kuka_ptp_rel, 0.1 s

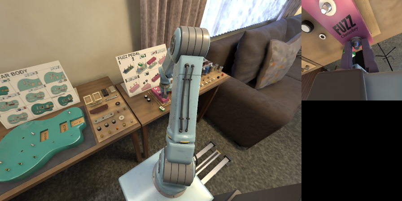R joints 39 32 9 113 -19 43 -14, 454 -247 867, 0 1 -100, -37 -93 0, 18. Torso joints 459. Camera 8 142 1446, 58 -37 -73, -54 -84 0

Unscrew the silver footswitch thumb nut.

PTP_REL {A1 2.59, A2 0.24, A3 3.23, A4 0.21, A5 -2.80, A6 0.23, A7 -10.65}
GRIP(0.4)
